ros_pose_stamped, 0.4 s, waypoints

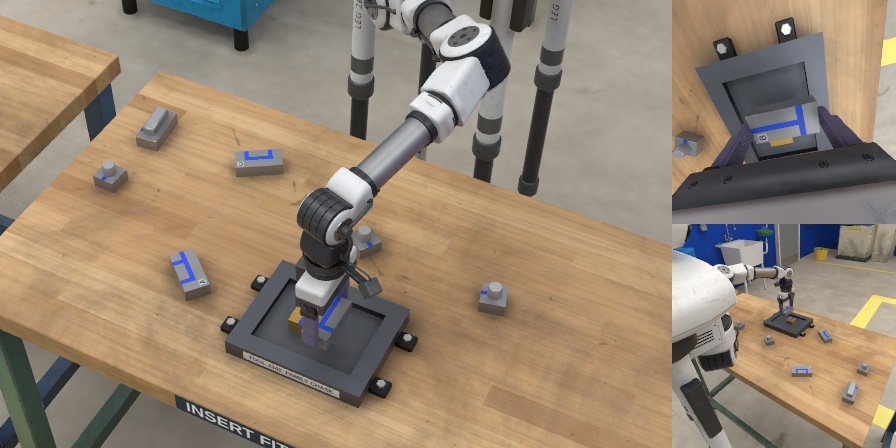R 801 255 89, -1 1 -100, 99 16 -1, 87. Base. Camera 1675 896 1452, -56 -40 -73, -59 81 1
pose: {position: {x: 0.8010, y: 0.2550, z: 0.0892}, orientation: {x: -0.650, y: -0.760, z: 0.000, w: 0.004}}
gripper: {position: 0.0874}
base: {forward: 0.0000, left: 0.0000, turn_left: 0.000}

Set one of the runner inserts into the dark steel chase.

pose: {position: {x: 0.8005, y: 0.2552, z: 0.0852}, orientation: {x: -0.648, y: -0.761, z: 0.001, w: 0.004}}
gripper: {position: 0.0750}
base: {forward: -0.0002, left: 0.0001, turn_left: 0.000}
